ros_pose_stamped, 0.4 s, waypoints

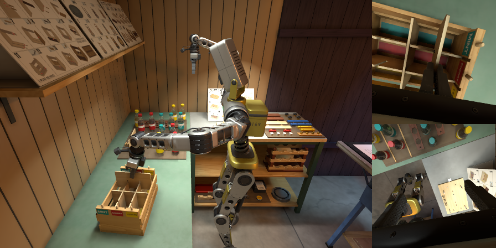R 302 -356 510, 0 0 -100, 0 -100 0, 110. L 550 367 161, 25 0 -97, 0 -100 0, 4. Base. Camera 219 1111 826, 9 -89 -45, -100 -9 0
right_pose: {position: {x: 0.3020, y: -0.3561, z: 0.5096}, orientation: {x: 1.000, y: 0.000, z: 0.000, w: 0.001}}
right_gripper: {position: 0.1100}
left_pose: {position: {x: 0.5498, y: 0.3673, z: 0.1606}, orientation: {x: 0.992, y: -0.002, z: 0.125, w: 0.000}}
left_gripper: {position: 0.0042}
base: {forward: 0.0000, left: 0.0000, turn_left: 0.000}

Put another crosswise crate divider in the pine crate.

right_pose: {position: {x: 0.3021, y: -0.3561, z: 0.5095}, orientation: {x: 1.000, y: 0.000, z: 0.000, w: 0.001}}
left_pose: {position: {x: 0.5500, y: 0.3675, z: 0.1176}, orientation: {x: 0.992, y: -0.005, z: 0.125, w: 0.001}}
left_gripper: {position: 0.0000}
